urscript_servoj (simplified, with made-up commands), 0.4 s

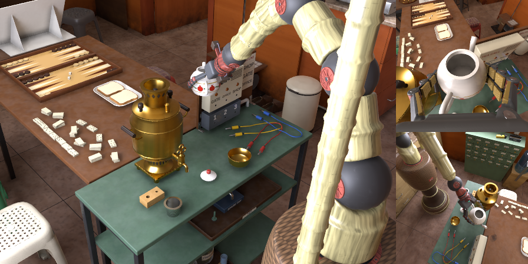R joints 10 27 31 79 108 4 69, 850 -127 317, 70 -6 -71, -9 -100 -1, 113. Torso joints 327. Camera -384 671 1125, 69 -43 -58, -52 -86 2
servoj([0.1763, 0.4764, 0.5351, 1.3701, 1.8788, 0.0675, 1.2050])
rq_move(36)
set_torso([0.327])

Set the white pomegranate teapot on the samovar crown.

servoj([-0.0007, 0.3725, 0.4483, 1.4566, 1.9959, -0.2974, 1.4223])
rq_move(58)
